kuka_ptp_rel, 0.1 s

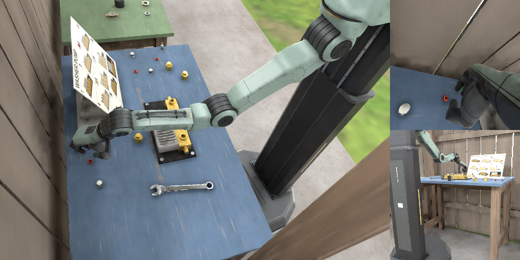R joints 6 45 58 -21 -69 33, 850 -131 895, 4 -3 -100, 79 -61 5, 14, tips 22 33 129, 23 80 131, 8 53 89, -13 48 80. Torso joints 626. Base. Camera 812 483 1817, -33 -51 -80, -91 41 11

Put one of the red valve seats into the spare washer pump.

PTP_REL {A1 -0.06, A2 0.37, A3 -1.33, A4 -0.17, A5 0.87, A6 0.43}
GRIP(13.9)
